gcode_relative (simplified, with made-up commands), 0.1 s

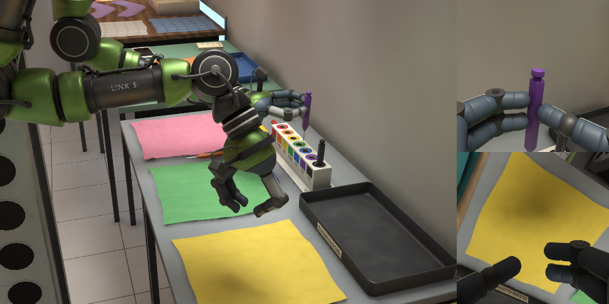R 283 -296 144, 0 0 -100, -59 81 0, 21, tips 0 -20 129, 12 19 130, -12 19 130. L 525 14 181, 91 -41 -4, -41 -91 1, 7, tips 0 13 129, 12 -11 130, -12 -11 130. Base. Camera 48 -990 634, 25 85 -46, 96 -28 0

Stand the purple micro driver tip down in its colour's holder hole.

T1 G91 G1 X0.0 Y0.0 Z0.0 A0.0 B0.0 C0.0 S21.6
T2 G91 G1 X2.6 Y-4.7 Z-3.8 A0.0 B0.0 C0.0 S0.0
